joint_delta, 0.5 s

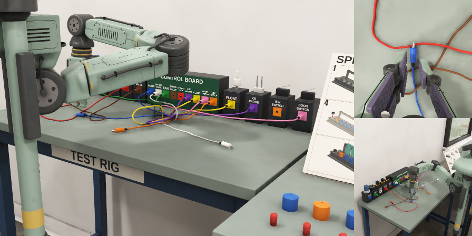R joints 25 98 -74 124 107 -96 -14, 520 247 56, -2 5 -100, 90 44 0, 18. Torso joints 618. Base. Camera -339 -953 394, 72 65 -26, 67 -74 1

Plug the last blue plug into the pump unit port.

R510473458518454514496500 B500500500
